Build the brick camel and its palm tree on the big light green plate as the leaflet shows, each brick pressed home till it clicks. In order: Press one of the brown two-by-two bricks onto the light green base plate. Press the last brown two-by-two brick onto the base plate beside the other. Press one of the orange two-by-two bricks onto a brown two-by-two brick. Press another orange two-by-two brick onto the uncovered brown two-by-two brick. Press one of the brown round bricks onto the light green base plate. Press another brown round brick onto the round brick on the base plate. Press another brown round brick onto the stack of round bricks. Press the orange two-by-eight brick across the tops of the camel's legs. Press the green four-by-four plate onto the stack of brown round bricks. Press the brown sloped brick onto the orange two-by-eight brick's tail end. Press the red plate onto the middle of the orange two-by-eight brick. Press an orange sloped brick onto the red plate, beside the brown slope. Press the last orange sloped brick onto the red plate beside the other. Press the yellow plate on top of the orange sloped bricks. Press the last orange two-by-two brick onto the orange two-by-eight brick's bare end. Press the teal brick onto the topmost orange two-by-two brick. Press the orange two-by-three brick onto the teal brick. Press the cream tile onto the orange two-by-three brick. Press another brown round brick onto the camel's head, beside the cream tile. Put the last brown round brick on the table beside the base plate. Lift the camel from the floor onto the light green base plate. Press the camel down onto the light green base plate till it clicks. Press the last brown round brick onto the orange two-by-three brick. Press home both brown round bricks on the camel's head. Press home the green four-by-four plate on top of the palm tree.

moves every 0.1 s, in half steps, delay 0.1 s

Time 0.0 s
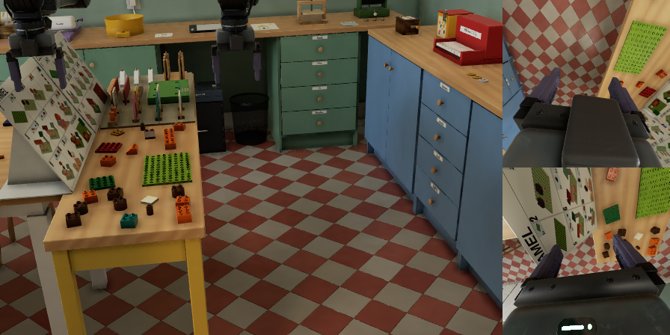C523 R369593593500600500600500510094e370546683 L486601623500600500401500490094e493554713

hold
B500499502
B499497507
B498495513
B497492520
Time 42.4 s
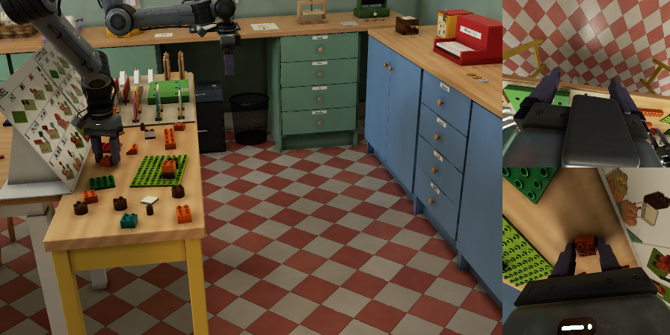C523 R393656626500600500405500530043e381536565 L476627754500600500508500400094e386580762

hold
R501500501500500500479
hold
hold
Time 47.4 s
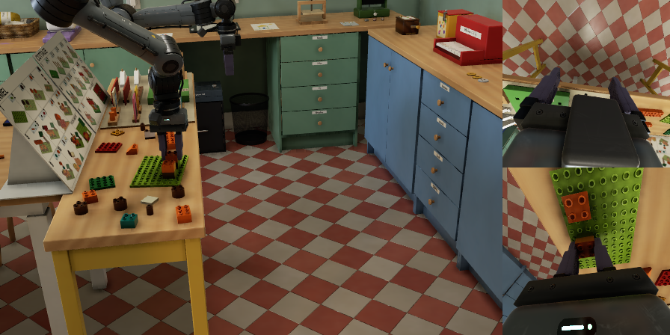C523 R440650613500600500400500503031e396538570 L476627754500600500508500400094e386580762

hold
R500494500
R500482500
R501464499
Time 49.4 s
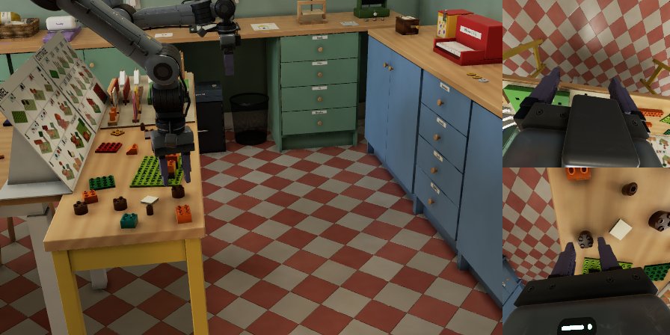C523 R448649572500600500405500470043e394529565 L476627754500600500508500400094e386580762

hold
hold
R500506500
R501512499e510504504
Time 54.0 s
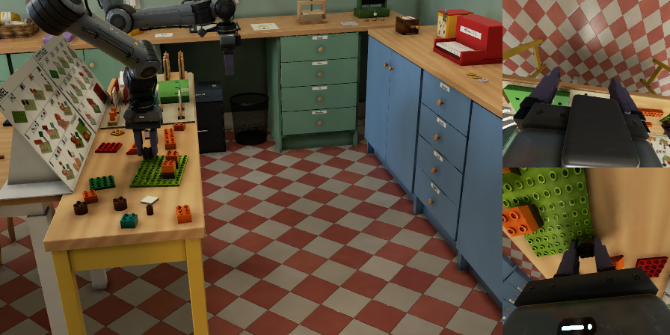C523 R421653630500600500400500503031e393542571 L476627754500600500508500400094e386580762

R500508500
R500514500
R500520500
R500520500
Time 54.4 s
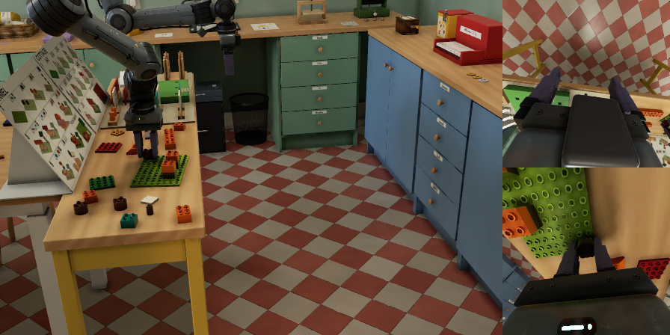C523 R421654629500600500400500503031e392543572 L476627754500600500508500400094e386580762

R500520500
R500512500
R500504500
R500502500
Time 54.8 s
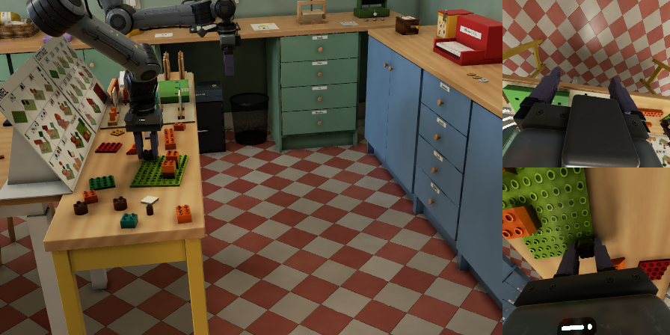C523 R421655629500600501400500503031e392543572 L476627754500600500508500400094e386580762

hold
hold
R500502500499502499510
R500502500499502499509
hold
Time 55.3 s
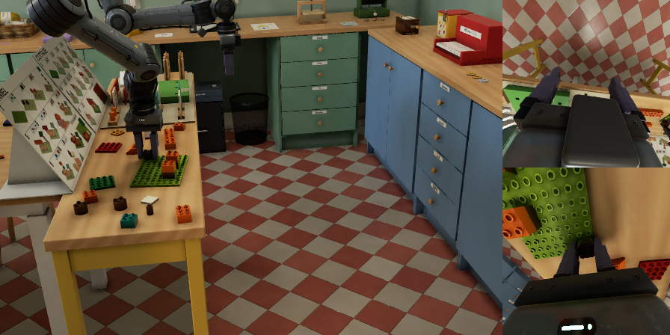C523 R421655629500600500400500504031e392543572 L476627754500600500508500400094e386580762

hold
hold
hold
R500494500
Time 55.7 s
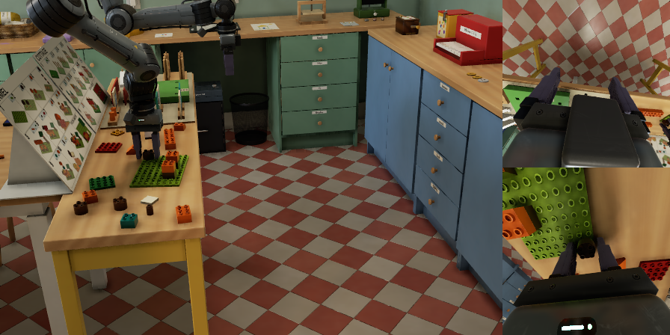C523 R421655629500600500400500504040e392543572 L476627754500600500508500400094e386580762

R500482500
R499472496
R494468486
R487472465501502501500
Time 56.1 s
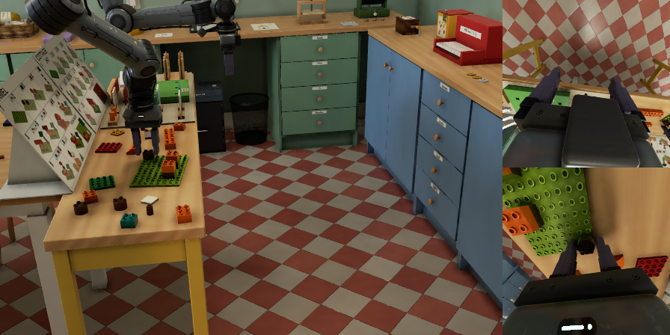C523 R421650629501600500400501504040e392540570 L476627754500600500508500400094e386580762

R476480439500504503500
R470486420500504500503
R467490411500506500500
R464492408500506500500
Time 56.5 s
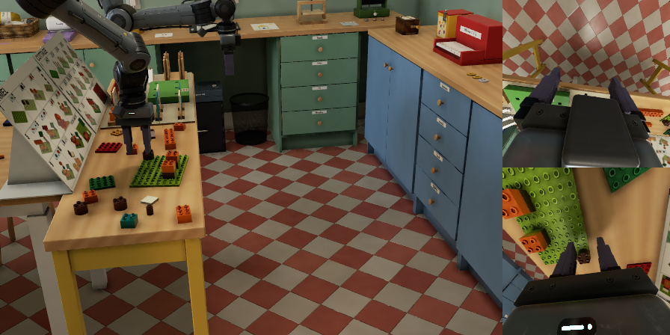C523 R415646614500600500400500507040e386526562 L476627754500600500508500400094e386580762

R464496408500506500500
R463498407500506500500
R463498407500506500500
R464498405500506500500
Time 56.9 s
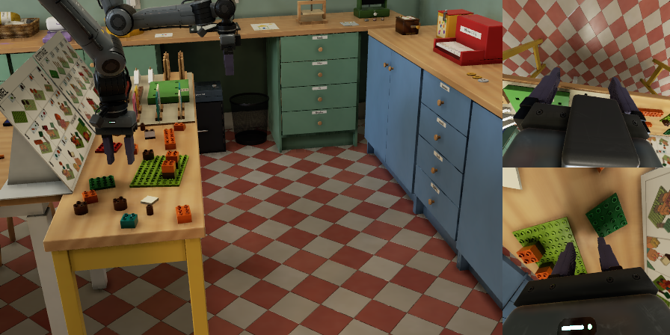C523 R408645596500600500401500511043e382515558 L476627754500600500508500400094e386580762

R464500405500506500500
R466502407500506500500
R464504408500506500500
R464506411500506500500
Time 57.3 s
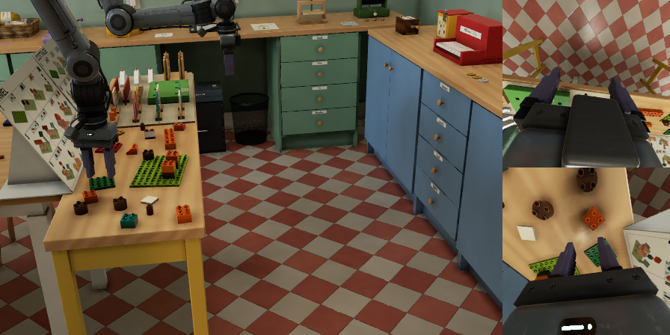C523 R400645575499600500401499516043e380505557 L476627754500600500508500400094e386580762

R467510417500504500500
R474514435500504500500
R484516462
R493514482
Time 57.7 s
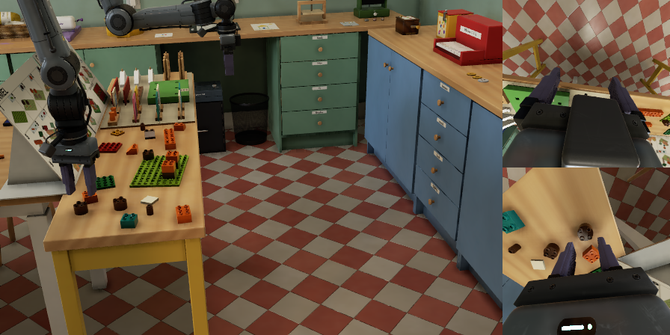C523 R393648557499600500402499519043e379503557 L476627754500600500508500400094e386580762

hold
hold
hold
R501506499
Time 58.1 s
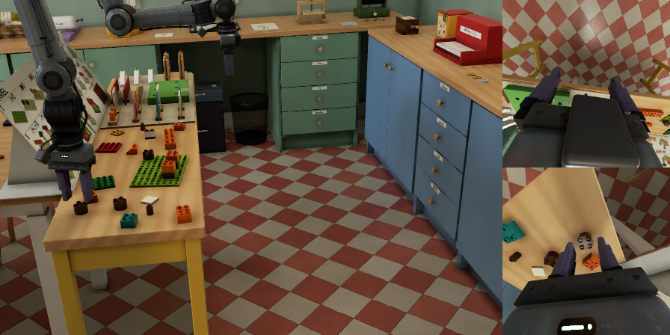C523 R392649555499600500402499520043e379505557 L476627754500600500508500400094e386580762

R503514500499502499500
R503522500
R501528499
R500526500
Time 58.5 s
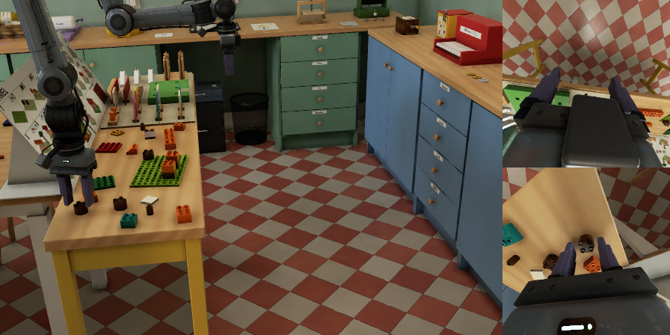C523 R392653554500600500402500521043e379508557 L476627754500600500508500400094e386580762

R500516500
R501508499
R501502499
hold
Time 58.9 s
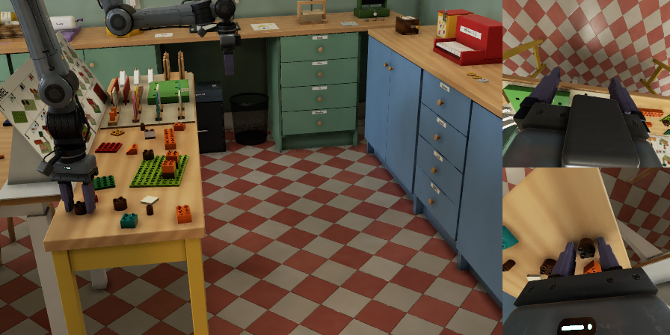C523 R393656554500600500402500521043e379512558 L476627754500600500508500400094e386580762

R499500501500500500479
hold
R500500500
hold
hold
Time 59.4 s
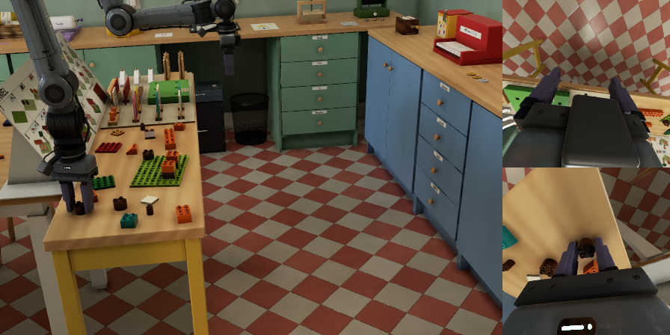C523 R393656554500600500402500521031e379512558 L476627754500600500508500400094e386580762

hold
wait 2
R500486500
R500470503
R506450511
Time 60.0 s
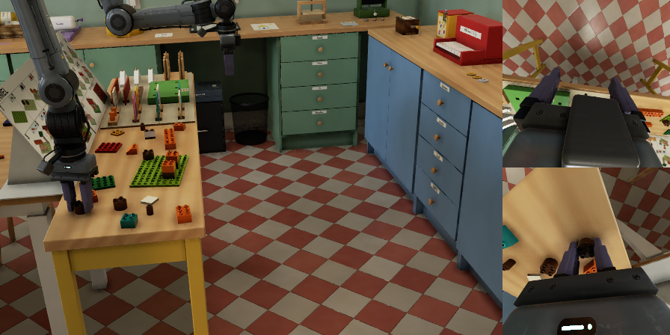C523 R393654555500600499402500521031e379509557 L476627754500600500508500400094e386580762

R513438530
R523444556501496501500
R529460579501494501500
R533476592500494500500
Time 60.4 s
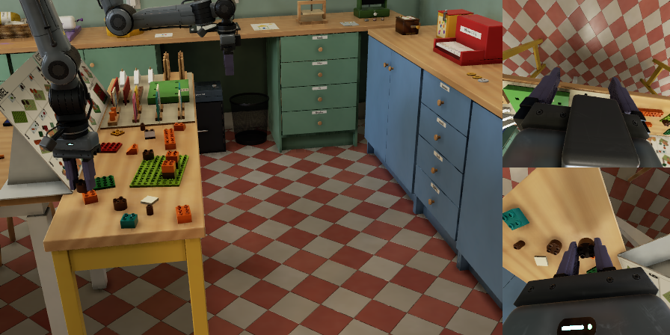C523 R395643561500600500402500519031e380499557 L476627754500600500508500400094e386580762

R534488596500494500500
R536494597501494501500
R537498596501494501500
R536504595500494500500
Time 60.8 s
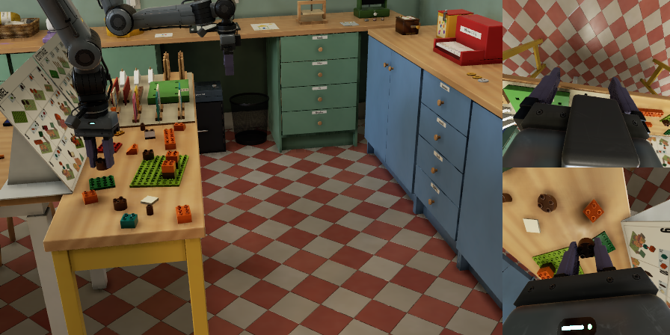C523 R403639582500600500401500515031e380502557 L476627754500600500508500400094e386580762

R536506595500494500500
R536508595500492500500
R539510595500492500500
R537512596500494500500e531582528
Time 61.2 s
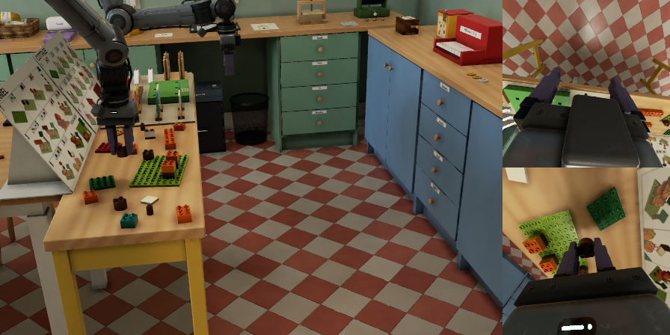C523 R411640604500600500400500509031e383516559 L476627754500600500508500400094e386580762

R534514593500494500500e538580535
R533520583
R526524568500496500500
R514524540
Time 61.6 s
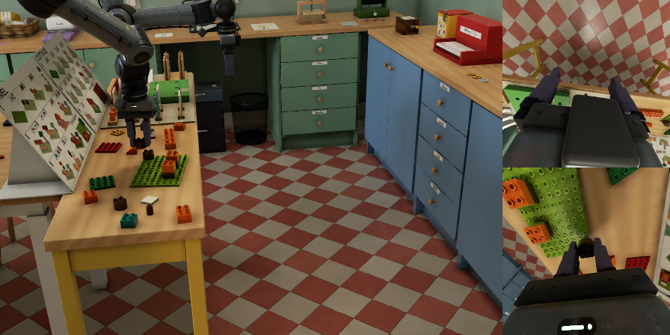C523 R419644624500600500400500505031e390534566 L476627754500600500508500400094e386580762

R503522514
R500514500
R499504499
hold
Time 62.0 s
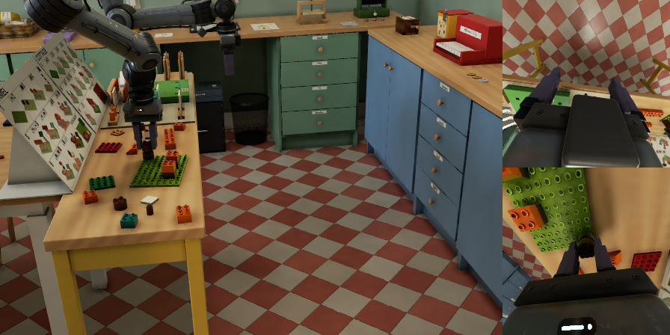C523 R421648629500600500400500504031e392541570 L476627754500600500508500400094e386580762

R500500500
hold
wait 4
R500502500
R500506500
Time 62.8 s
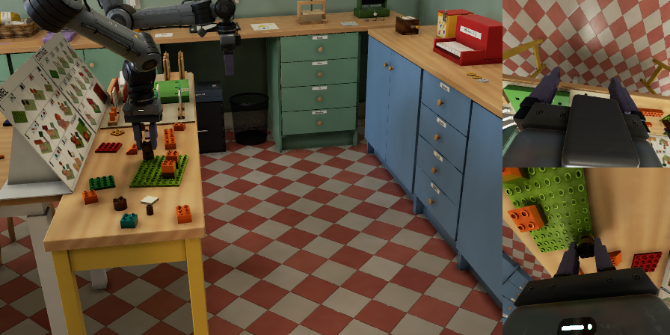C523 R421648629500600500400500504031e392540570 L476627754500600500508500400094e386580762

R500508500
R500514500
R500520500
R500520500
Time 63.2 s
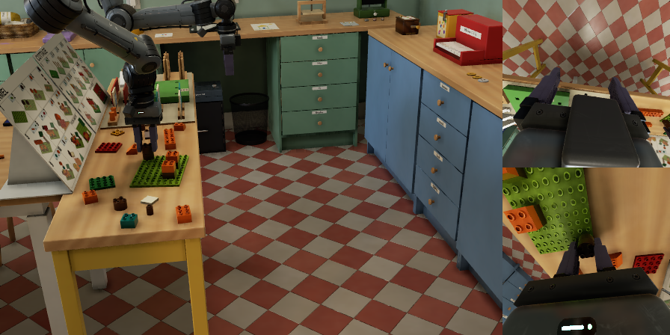C523 R421650629500600500400500504031e392541571 L476627754500600500508500400094e386580762

R500520500
R500512500
R500504500
R500502500
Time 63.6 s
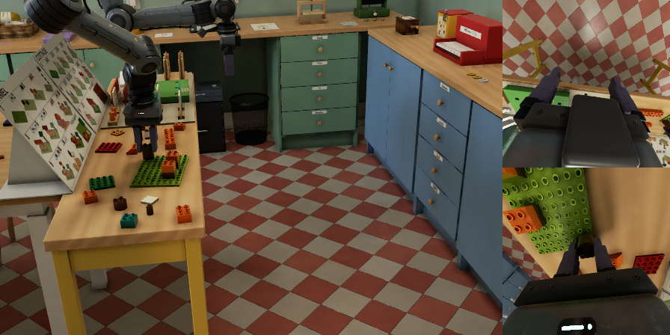C523 R421650629500600500400500504031e392541570 L476627754500600500508500400094e386580762

hold
hold
R500502500500500500510
R500502500500500500509
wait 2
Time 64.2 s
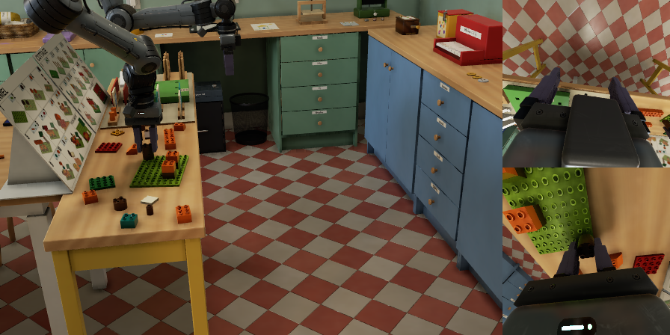C523 R421650629500600500400500504033e392541570 L476627754500600500508500400094e386580762

hold
hold
R500500500
R500488500
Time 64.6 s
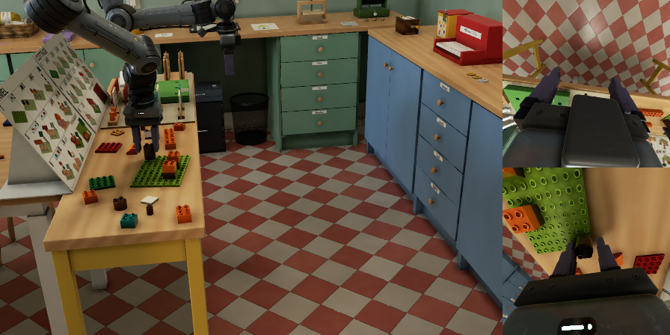C523 R421650629500600500400500504040e392541570 L476627754500600500508500400094e386580762

R500472500
R501448496
R500432489500498500500
R497438466500490500500
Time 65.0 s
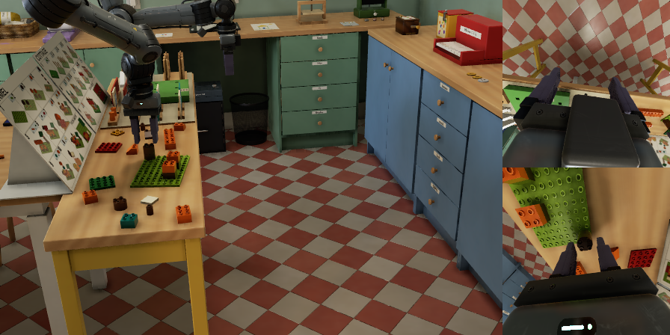C523 R421639628500600500400500503040e392535567 L476627754500600500508500400094e386580762

R494454443500484500503
R493474422500478500500
R492492408500472500500
R491506401500470500500
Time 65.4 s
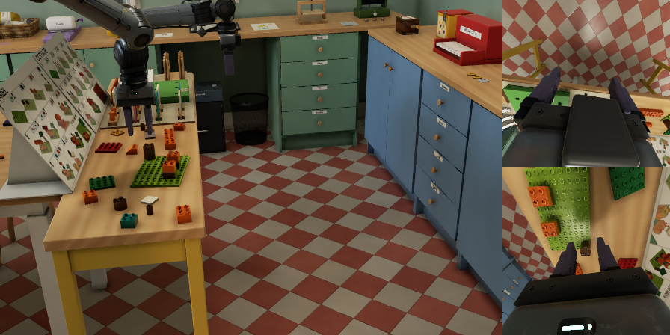C523 R420633612500600500401500486040e387519560 L476627754500600500508500400094e386580762

R491514401500470500500
R491518401500472500500
R492520402500472500500
R491524404500472500500
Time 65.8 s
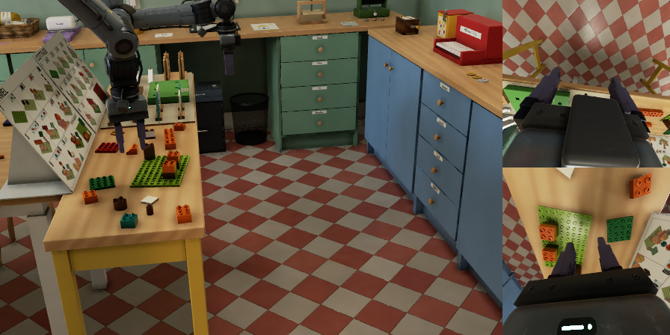C523 R418636592500600500406500467043e383510558 L476627754500600500508500400094e386580762

R491526404500472500500
R492528405500472500500
R492530408500472500500
R491532421500476500500
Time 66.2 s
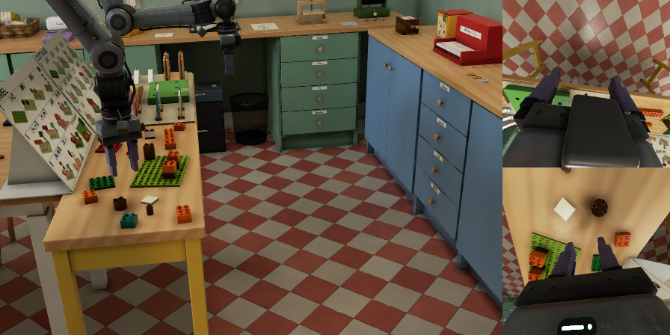C523 R416643569499600500417500445043e382507557 L476627754500600500508500400094e386580762

R494530435499480499500
R496526459499488499500
R497522480500494500500
R500512492
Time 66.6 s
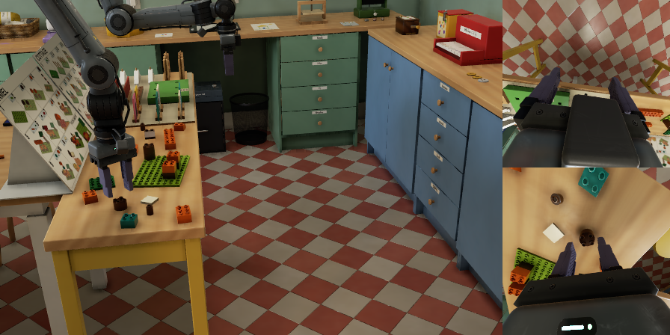C523 R415648559500600500422500437043e382511558 L476627754500600500508500400094e386580762

hold
hold
hold
R500506500
R500512500
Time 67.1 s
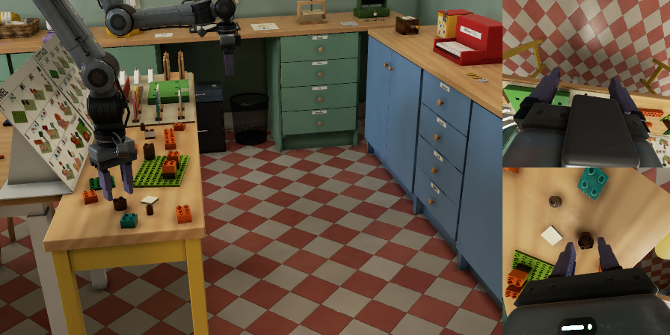C523 R415649558500600500423500436043e382512558 L476627754500600500508500400094e386580762

R500522500500502500500
R501530501
R501526501
R500516500
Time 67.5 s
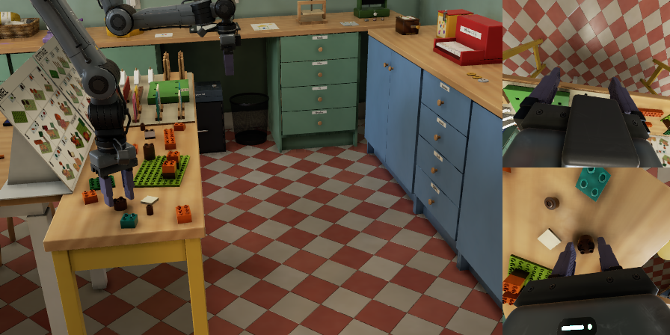C523 R415654558500600500422500437043e382517559 L476627754500600500508500400094e386580762

hold
hold
R500500500500500500479
hold
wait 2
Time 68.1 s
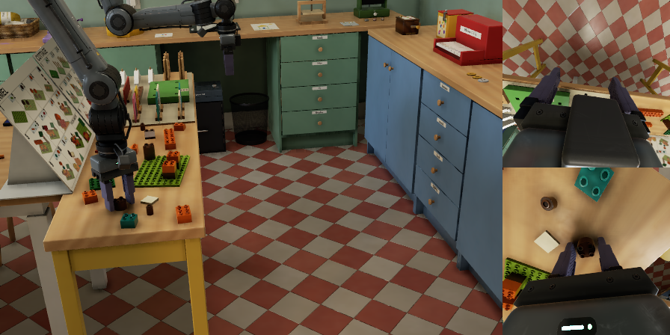C523 R415656558500600500422500437043e382518559 L476627754500600500508500400094e386580762

hold
hold
hold
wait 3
R501490504500502500500
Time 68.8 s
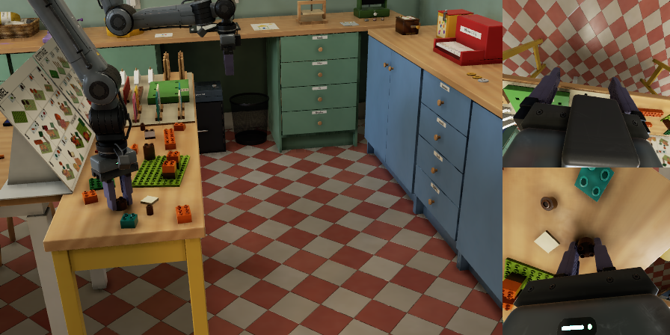C523 R415656558500600500422500437031e382519559 L476627754500600500508500400094e386580762

R501478513500504500500
R504472533500510500500
R506472557500516500500
R506474579500522500500
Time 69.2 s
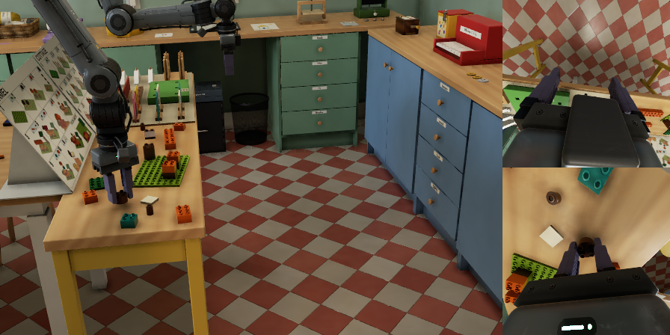C523 R416651563500600500419500442031e382514558 L476627754500600500508500400094e386580762

R508474595500528500500
R508476600500530500500
R508478600501528501500
R509480602501528501500
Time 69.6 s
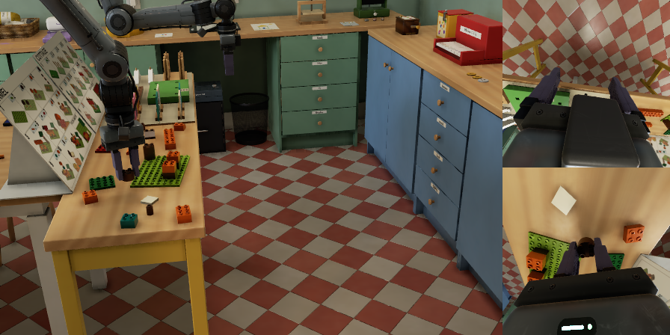C523 R417646581500600500409500458031e383513558 L476627754500600500508500400094e386580762

R509482602500530500500
R509484602500530500500
R509486602500530500500e524548518
R510488600500530500500
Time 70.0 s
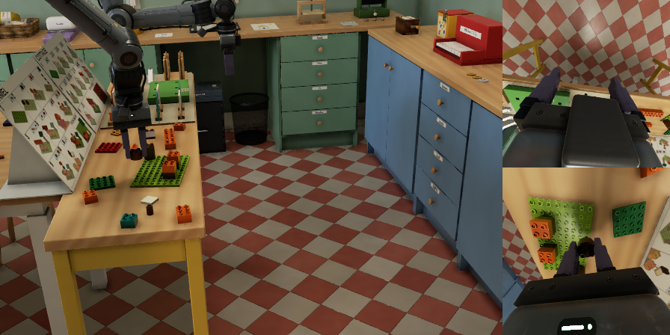C523 R419642604500600500402500479031e385521560 L476627754500600500508500400094e386580762

R509490596500528500500
R505498581500524500500
R505506561500518500500
R504516533
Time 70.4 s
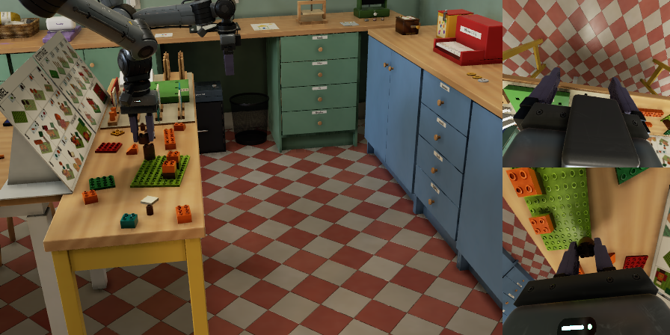C523 R421640627500600500400500502031e391536568 L476627754500600500508500400094e386580762

R500520511501504501500
R499512501
R499504499500500500500
hold
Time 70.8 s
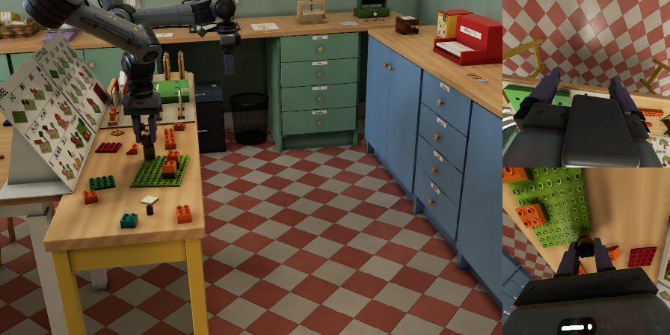C523 R421643629500600500400500505031e392538569 L476627754500600500508500400094e386580762

hold
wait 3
R504500501
R507500501500502500500
hold
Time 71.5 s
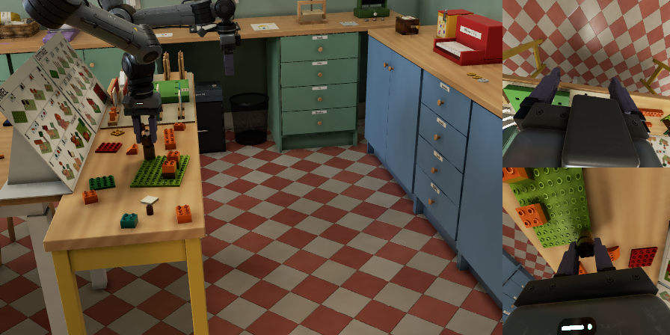C523 R422643630500600500400500505031e392538569 L476627754500600500508500400094e386580762

R501502499
R500506500
R500510500
R500514500
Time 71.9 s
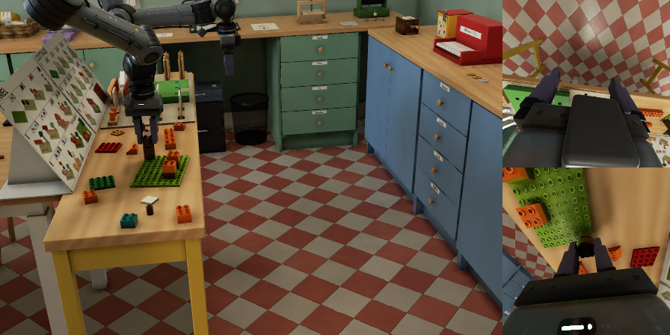C523 R422644630500600500400500506031e392539569 L476627754500600500508500400094e386580762

R499520499
R499520499
R499520499
R499512499
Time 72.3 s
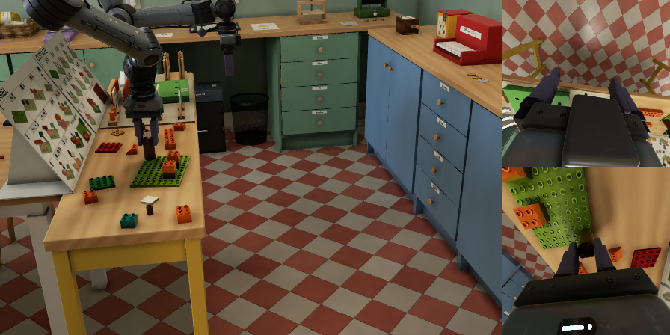C523 R422645630500600501400500506031e392540570 L476627754500600500508500400094e386580762

R499504499
R499502499
hold
hold
R499502499497500500510
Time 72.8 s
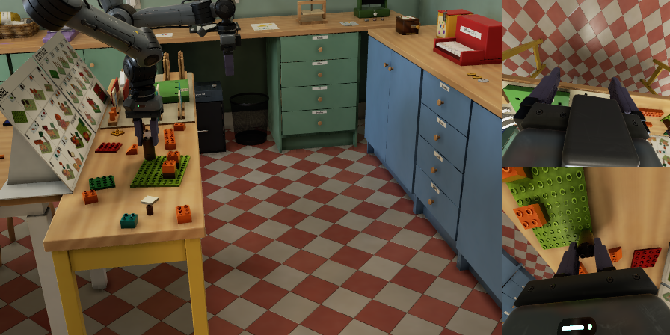C523 R422645630500600501400500506031e392540570 L476627754500600500508500400094e386580762

R499502499499500501509
hold
hold
hold
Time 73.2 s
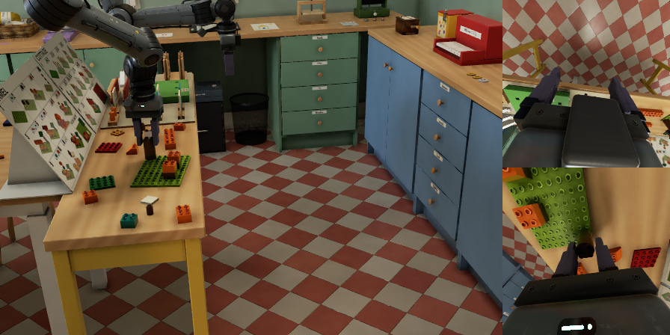C523 R422645630499600500400499506041e392540570 L476627754500600500508500400094e386580762

hold
R500494500
R500482500
R501462504
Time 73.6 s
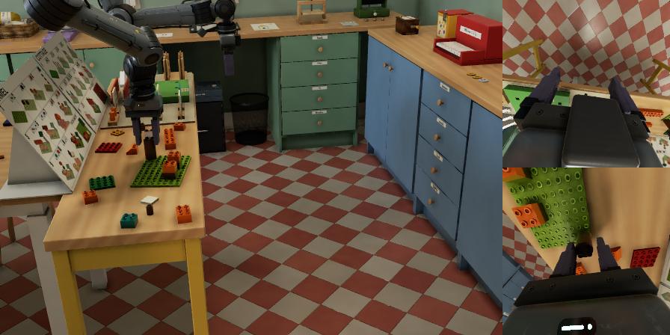C523 R422643630499600500400499506040e392539569 L476627754500600500508500400094e386580762

R504442510
R509442528500496500500
R513460549500490500500
R520486571500486500503
